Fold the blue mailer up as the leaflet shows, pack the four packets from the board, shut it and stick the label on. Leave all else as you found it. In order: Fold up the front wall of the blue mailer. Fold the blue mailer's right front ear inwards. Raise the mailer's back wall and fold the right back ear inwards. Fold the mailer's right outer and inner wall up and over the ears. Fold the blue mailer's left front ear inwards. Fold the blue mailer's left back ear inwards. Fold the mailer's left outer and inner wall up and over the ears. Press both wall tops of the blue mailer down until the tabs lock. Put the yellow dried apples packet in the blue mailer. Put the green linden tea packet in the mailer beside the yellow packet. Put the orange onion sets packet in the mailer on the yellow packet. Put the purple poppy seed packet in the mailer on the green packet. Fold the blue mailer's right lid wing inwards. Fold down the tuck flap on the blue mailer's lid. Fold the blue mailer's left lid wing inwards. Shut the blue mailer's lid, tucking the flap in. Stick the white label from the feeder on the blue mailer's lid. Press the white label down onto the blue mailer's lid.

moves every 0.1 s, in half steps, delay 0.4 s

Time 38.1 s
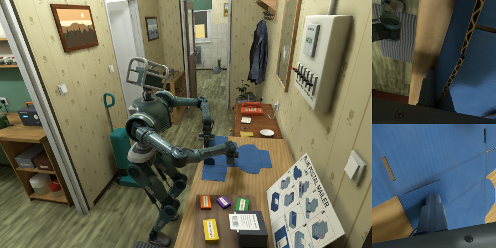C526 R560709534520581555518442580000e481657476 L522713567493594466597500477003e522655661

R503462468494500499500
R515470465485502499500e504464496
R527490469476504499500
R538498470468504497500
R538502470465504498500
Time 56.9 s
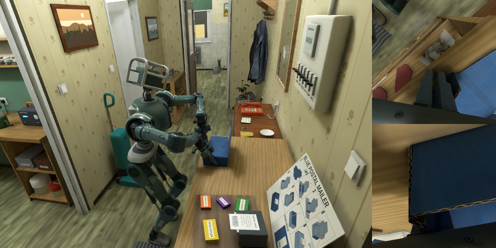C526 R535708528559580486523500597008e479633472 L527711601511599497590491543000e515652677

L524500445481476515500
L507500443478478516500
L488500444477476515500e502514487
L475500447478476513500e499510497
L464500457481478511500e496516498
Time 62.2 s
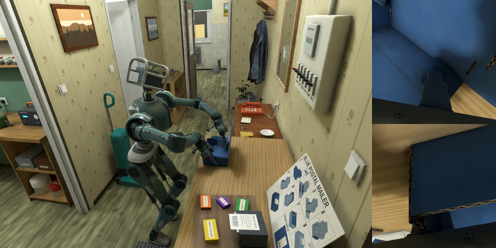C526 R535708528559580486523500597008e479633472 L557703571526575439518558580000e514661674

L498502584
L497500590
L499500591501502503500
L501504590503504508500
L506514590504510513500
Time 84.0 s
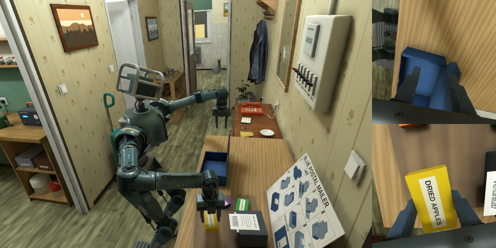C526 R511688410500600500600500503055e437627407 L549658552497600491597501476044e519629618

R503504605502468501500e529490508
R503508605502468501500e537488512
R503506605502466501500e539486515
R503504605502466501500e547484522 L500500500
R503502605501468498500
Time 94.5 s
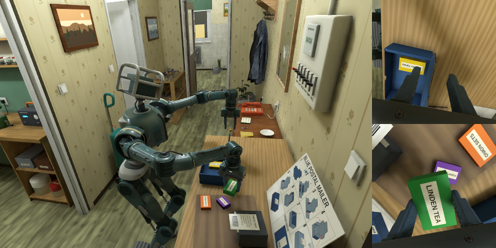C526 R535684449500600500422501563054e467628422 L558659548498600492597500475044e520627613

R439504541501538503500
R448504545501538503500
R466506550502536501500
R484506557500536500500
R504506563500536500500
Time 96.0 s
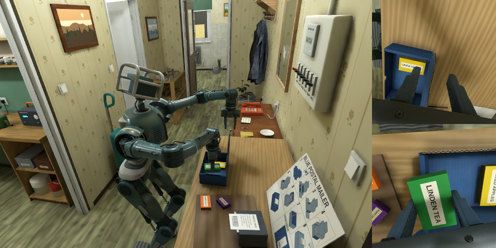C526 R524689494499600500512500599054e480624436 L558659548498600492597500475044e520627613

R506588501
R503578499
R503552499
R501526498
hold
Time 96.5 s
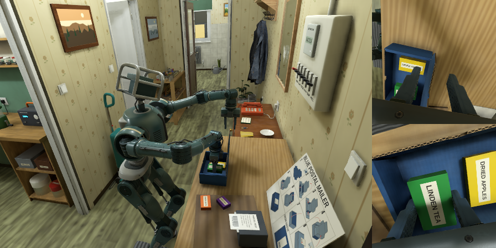C526 R528706501499600500524500597054e486631443 L558659548498600492597500475044e520627613

hold
hold
R500498500500502500512
hold
hold
hold
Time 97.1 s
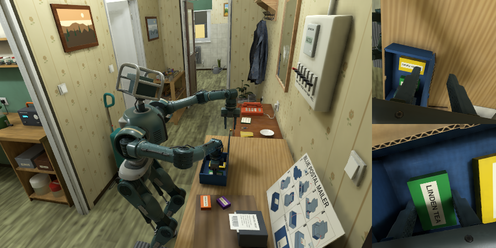C526 R529711501500600500524500597054e487635444 L558659548498600492597500475044e520627613

R500494500
R499458502
R497420501
R494410499e488450492
R491424495500504500500e487454491
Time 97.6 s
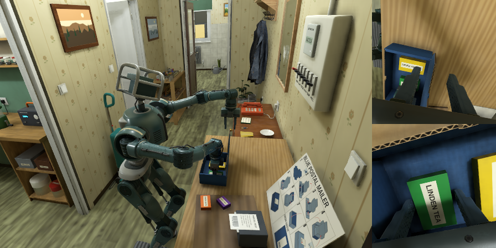C526 R529709501500600500525500597066e487634443 L558659548498600492597500475044e520627613

R488450483500516500500
R483474467499526502500
R479488458499532502500
R478494455500536500500
R478494455500536500500
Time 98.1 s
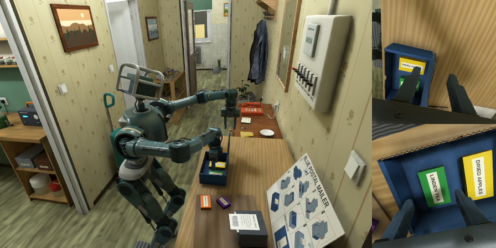C526 R527691500501600500530500595066e483624440 L558659548498600492597500475044e520627613

R478494455500534500500
R478496455499534502500
R480496456499536502500e466494469
R480494456500536500500e463490470
R478494455500534500500
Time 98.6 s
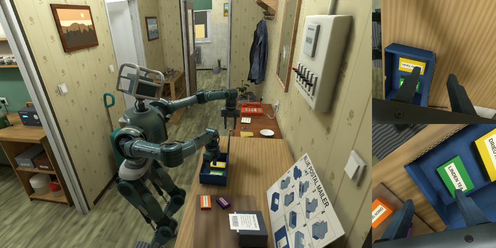C526 R520688486500600500562500579066e475622430 L558659548498600492597500475044e520627613

R481494454500534500500
R482496455499534502500
R483496453499536502500
R486498453500536500500
R489498452498534499500
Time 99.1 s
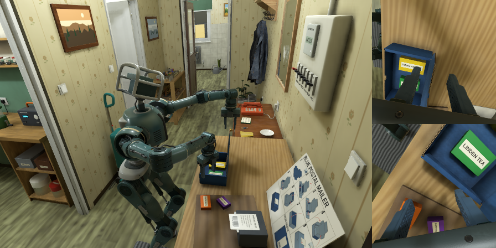C526 R515687475500600500583499556066e464621421 L558659548498600492597500475044e520627613

R489498452498534499500
R491498451500534500500
R493500452500534500500e469498486
R494500450499536502500
R494500454499534502500
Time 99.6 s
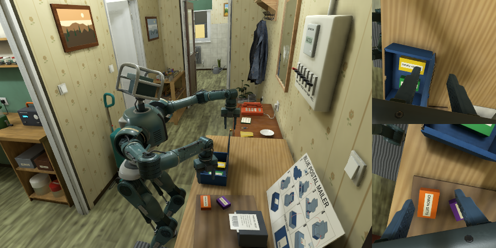C526 R511686462500600500597500526066e454622415 L558659548498600492597500475044e520627613

R494500472500520500500
R498500490
hold
hold
R500538500
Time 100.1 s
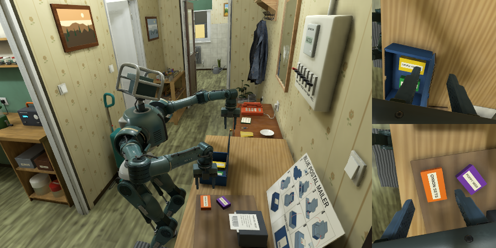C526 R509686450500600500600500497066e447623411 L558659548498600492597500475044e520627613

R499576497
R499584497
R498574499500502500500
R500560500
R500548500e510510503
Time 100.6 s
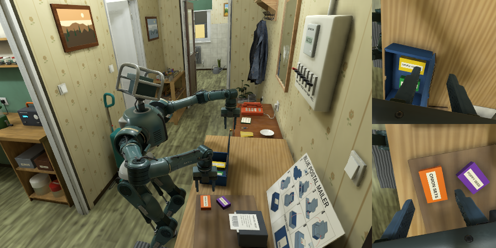C526 R509694450500600500600500497066e448626411 L558659548498600492597500475044e520627613

R500528500
R500508500
hold
hold
R500500500500500500497
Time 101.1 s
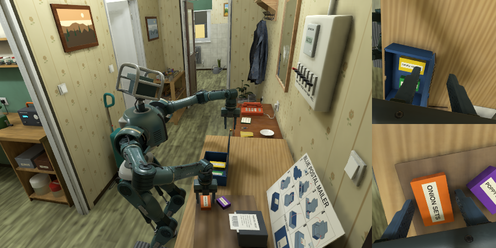C526 R510709450500600500600500496066e450631411 L558659548498600492597500475044e520627613

hold
R500498500500500500497
hold
R500500500500500500497
hold
R500500500500500500497
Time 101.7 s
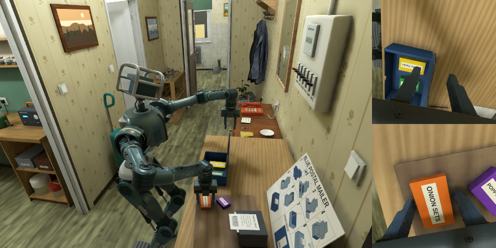C526 R509709450500600500600500496060e450631411 L558659548498600492597500475044e520627613

hold
R500500500500500500497
hold
R500500500500500500497
hold
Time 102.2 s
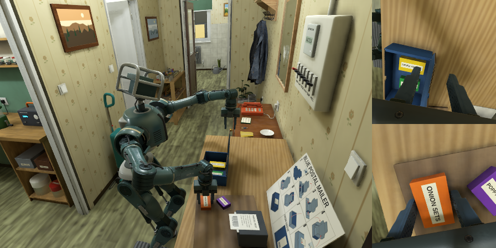C526 R509709450500600500600500496054e450631411 L558659548498600492597500475044e520627613

R500500500500500500497
hold
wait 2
R500462500
R500422500
R500402500
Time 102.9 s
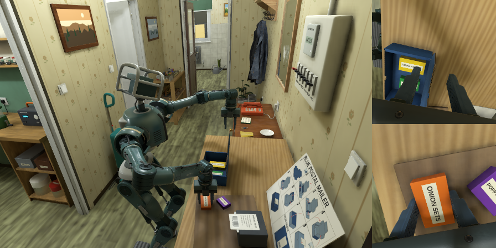C526 R509709450500600500600500496049e450631411 L558659548498600492597500475044e520627613

R502402501
R511424496500496500500e499468506
R525456486500492500500
R552482473500486500500
R576498460500480500500
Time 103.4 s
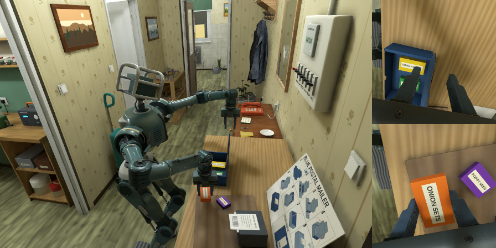C526 R509690450500600500600500496049e447625411 L558659548498600492597500475044e520627613

R589508453500478500500
R592508450498476499500
R588508450498474499500e564506537
R576508456498472499500
R540506471498472499500
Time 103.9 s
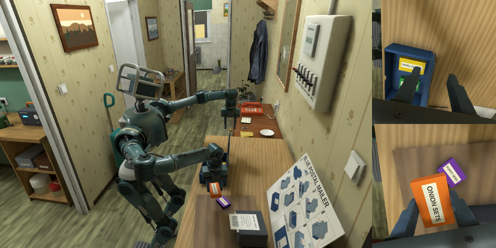C526 R528685440500600501599500513049e456623415 L558659548498600492597500475044e520627613

R496504487501474498500
R448502505501474498500
R417500523498474499500
R407500542500474500500e431490463
R415498558500474500500e444492474
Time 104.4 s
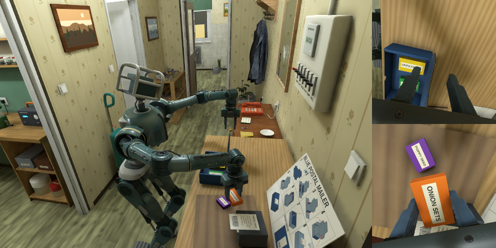C526 R539686433499600500594500535049e466626421 L558659548498600492597500475044e520627613

R428500576500474500500e467498486
R443500590502474501500e492494498
R457500597501474503500
R471502602501474503500
R495504603502474501500
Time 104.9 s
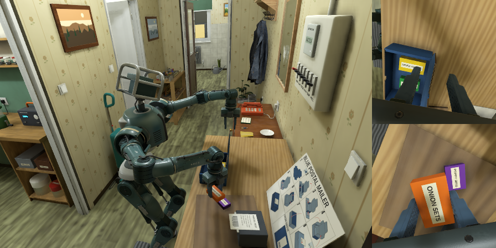C526 R517686445501600499582500557049e450624412 L558659548498600492597500475044e520627613

R516504602500474500500
R529504602500474500500e579488556
R537504599502476501500e579490565
R541506597502476501500e575494569
R542506595500476500500
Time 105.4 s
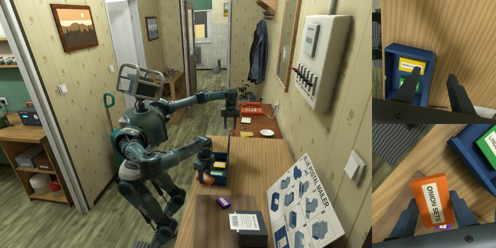C526 R512687473500600499565500576049e462622419 L558659548498600492597500475044e520627613

R542504595501476498500
R542504598501474498500
R541504597501474498500
R540506594500476500500e545508588
R535510581500480500500e534510578
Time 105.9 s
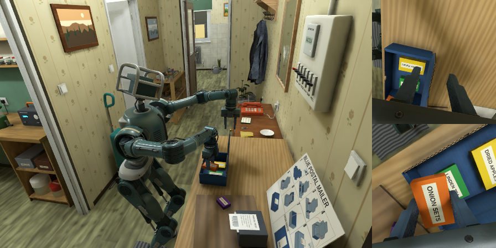C526 R523688500500600500546501589049e482621439 L558659548498600492597500475044e520627613

R527520561501484498500e524514559
R520546532
R512568511501496498500
R506568501
R504550497500500500500
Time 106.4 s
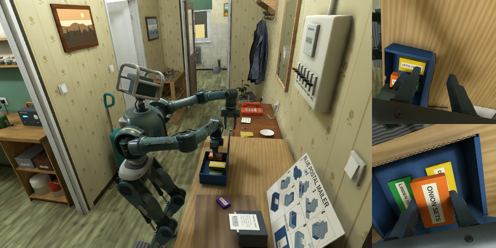C526 R533692524500600500525500597049e493625461 L558659548498600492597500475044e520627613

R501526498
hold
R500500500
hold
R500500500500500500511
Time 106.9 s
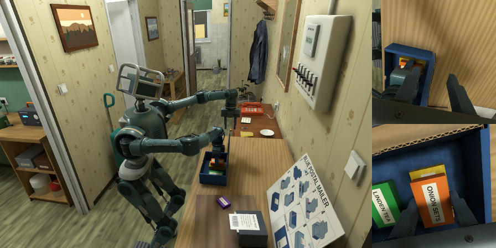C526 R535705524500600500525500597049e495633464 L558659548498600492597500475044e520627613

hold
hold
hold
R500492500
R497454501
R495420497e493454492
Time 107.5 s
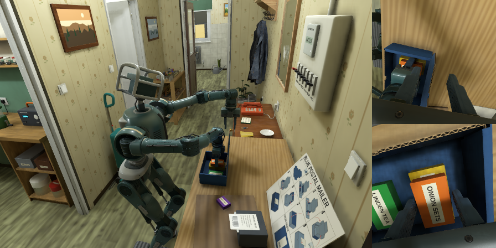C526 R534705524500600500525500597060e495633464 L558659548498600492597500475044e520627613

R489428486500504500500e488454480
R484454470500508500500
R474476440502512501500
R464488412501518503500
R459494399499520502500e450486408
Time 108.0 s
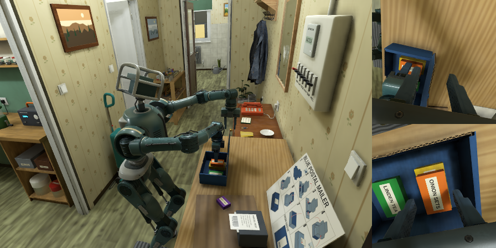C526 R533691522501600500526500596060e493626461 L558659548498600492597500475044e520627613

R459494399500520500500e445486414
R460492401500520500500e439490417
R461494400499520502500
R460494397499522502500
R462494398499520502500
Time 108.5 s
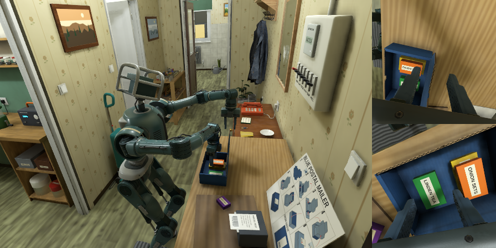C526 R523688498501600501542499591060e482622439 L558659548498600492597500475044e520627613

R469494397499520502500
R484494395497522501500e427504450
R508496396498522499500e447502468
R531498399500522500500e469506482
R550500406499522502500
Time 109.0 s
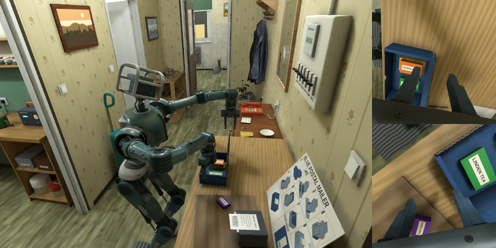C526 R513686469500600500560500580060e462623419 L558659548498600492597500475044e520627613

R565500416497520501500
R583500434498520499500
R590500456498522499500
R575500484498522499500e557498538
R547500513498524499500
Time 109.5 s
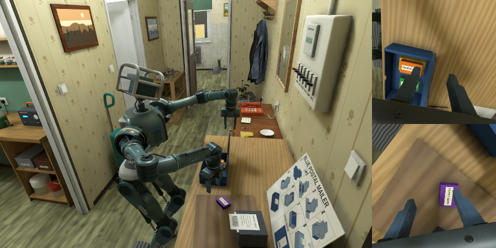C526 R523686446500600500574500568060e456624415 L558659548498600492597500475044e520627613

R497500541499524497500
R457500559501520498500
R461498541500512500500
R486500515
hold
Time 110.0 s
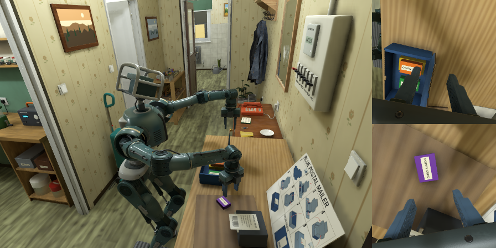C526 R535686446500600500588500548060e466625422 L558659548498600492597500475044e520627613

hold
R499538497500498500503
R496574494500496500500e502526496
R495584493500496500500e502528496
R498572495e505530498
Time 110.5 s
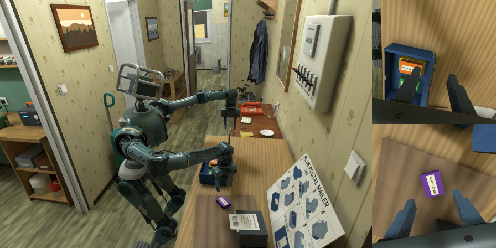C526 R532686449500600500589500545060e464624420 L558659548498600492597500475044e520627613

R499562497500498500500e506526501 Le501504498
R498550499e505518503
R500528500
hold
hold
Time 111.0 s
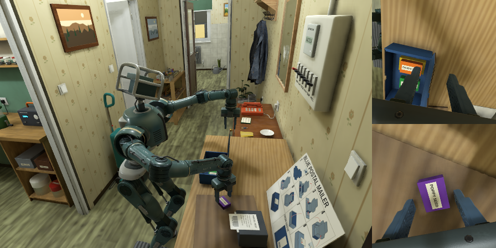C526 R531707448499600500588501548063e465631420 L558659548498600492597500475044e520627613

hold
R500500500500500500497
hold
R500500500500500500497
hold
R500500500500500500497
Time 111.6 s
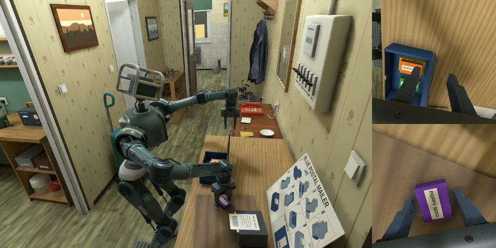C526 R531709448500600500588500548063e466633420 L558659548498600492597500475044e520628613

hold
R500500500500500500497
hold
R500500500500500500497
hold
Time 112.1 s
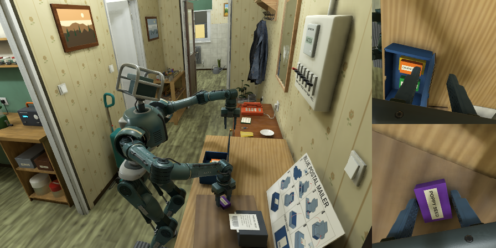C526 R531709448500600500588500548054e466633420 L558659548498600492597500475044e520628613

R500500500500500500497
hold
R500500500500500500497
hold
hold
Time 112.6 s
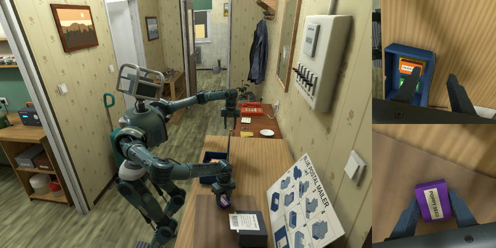C526 R531709448500600500588500548045e466633420 L558659548498600492597500475044e520628613

hold
R500462500
R500422500
R500400500
R500402500e489460499
R510426494500498500500e497466505
R522458484500494500500
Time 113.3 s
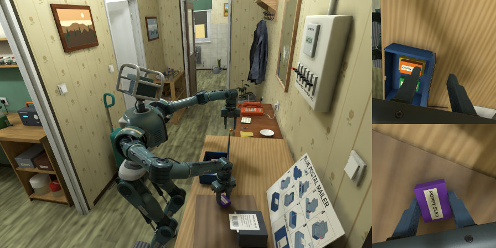C526 R531701448500600500588500548044e465630420 L558659548498600492597500475044e520628613

R539488468500488500500
R547504456500482500500
R520510465500478500500
R480506486500476500500
R439504510500474500500
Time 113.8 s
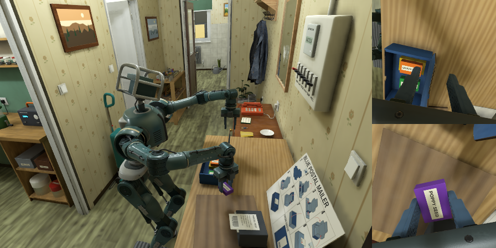C526 R537685443500600500584500554044e465624421 L558659548498600492597500475044e520628613

R415502531500474500500e438492462
R415500553500476500500
R425498572500476500500
R439500586502476501500
R455502594502476501500
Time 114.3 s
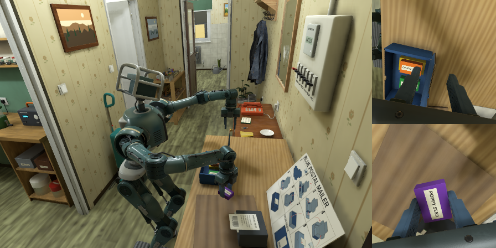C526 R528686443500600500571500571044e458625417 L558659548498600492597500475044e520628613

R479504599499476502500e541486525
R501504604499476502500e562484541
R524506602502476501500e574490553
R540508599502476501500e578498562
R546508595502476501500e575498569
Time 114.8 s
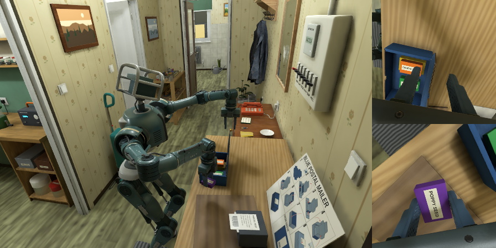C526 R513686466500600499553500585044e458623417 L558659548498600492597500475044e520628613

R545510592500476500500
R538512580501480498500
R532520561501486498500
R521546533501492498500
R514570512
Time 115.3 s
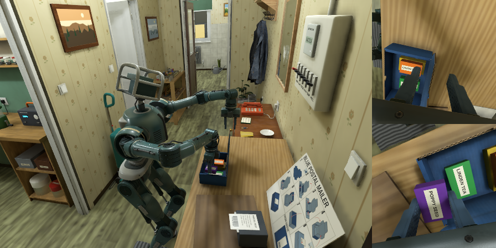C526 R524689495499600499530501595044e479622435 L558659548498600492597500475044e520628613

R506568501
R503550499
R501526498
R500508500500498500500
R500500500e501492503
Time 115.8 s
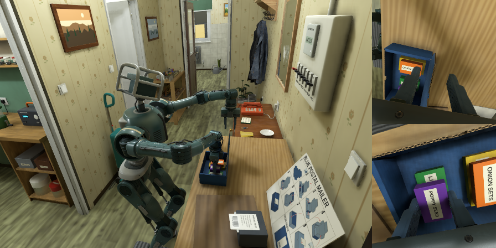C526 R529702501500600500525500597044e486630443 L558659548498600492597500475044e520628613

R498500499500500500500
hold
R500500500500500500518
hold
R500500500
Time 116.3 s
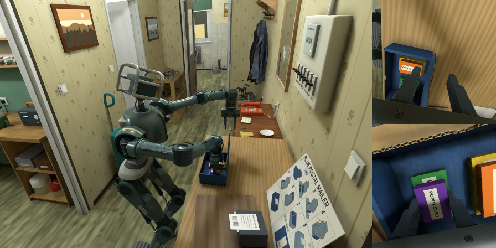C526 R529705501500600500525500597044e486631443 L558659548498600492597500475044e520627613

hold
R500494500
R497456501
R494420499
R488420492504492493500
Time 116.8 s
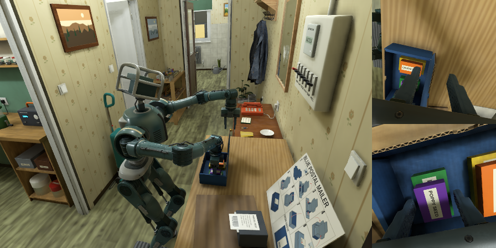C526 R529705501500600500524500597062e486631443 L558659548498600492597500475044e520627613

R484444483507484486500
R484464474510478480500
R483474471511474479500
R482480469511474479500e444498442
R482480469512474477500e436500441
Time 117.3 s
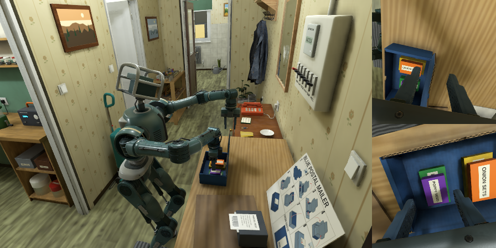C526 R526690499506600503519496598062e481624437 L558659548498600492597500475044e520627613

R482482469512474477500
R482480469512474477500
R482480469512474477500
R484482470512474477500
R489484470511474479500
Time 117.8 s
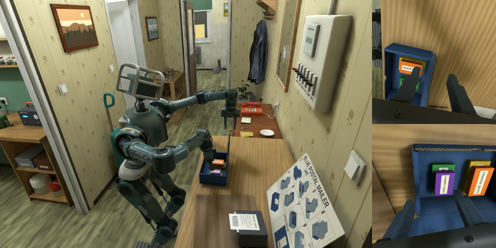C526 R521683491525595517491485598062e465624421 L558659548498600492597500475044e520628613

R494484468511474479500
R503484468512474477500
R507488468512474477500
R513488466510474476500
R514488467510474476500
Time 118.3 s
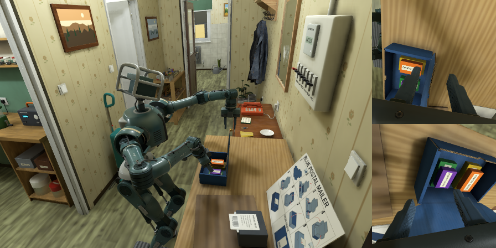C526 R518678482539585535463479591062e445630409 L558659548498600492597500475044e520628613

R516488468513474475500
R517490466513474475500 L498500495
R517490466510474476500 L491504464502500501500
R519490467510474476500 L483510431504500500500
R532492467510474476500 L477514417505500498500
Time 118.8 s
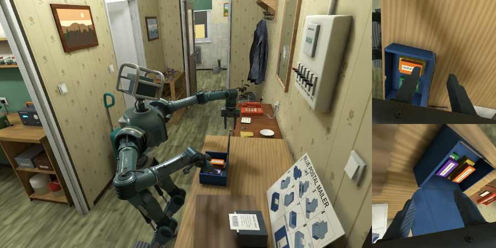C526 R521675473545571555438481576062e432636406 L558659548498600492597500475044e520628613

R550494467510474476500e539516506 L477512417505500498500
R573496472509474478500e567518514 L479512418505500498500
R590500474509476478500e585522523 L478512415505500498500
R585504483509482482500e587520528 L479512418505500498500
R570504495507486486500e574526531 L480510425505500498500
